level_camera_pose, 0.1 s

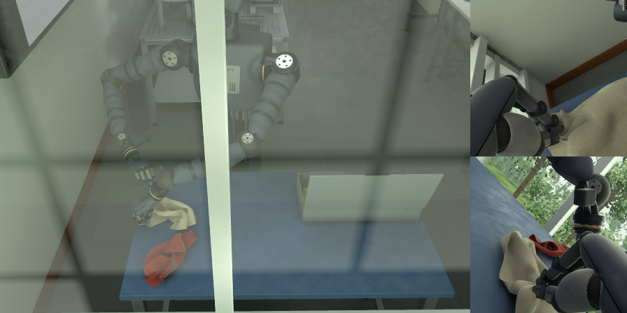R -342 1199 1406, 31 85 -41, 52 -52 -68, 0, tips 16 40 125, 21 51 126, 5 40 122, -10 43 56, -22 42 51. L -356 1252 1269, 1 100 0, 99 -1 15, 0, tips 12 -39 125, 24 -46 124, 6 -52 126, -10 -43 56, -22 -41 51. Base. Camera 1272, -1 60 80, 100 2 0
R415800601531585459552448432000t500500500i500500500m500500500r500500500l500500500 L411813567501600500599499515000t500500500i500500500m500500500r500500500l500500500 B500500500

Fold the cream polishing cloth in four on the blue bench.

Rt503531485i498483493m499494496l501500501 L412810567501600500599499517000t507469486i494511494m499515491l501501501
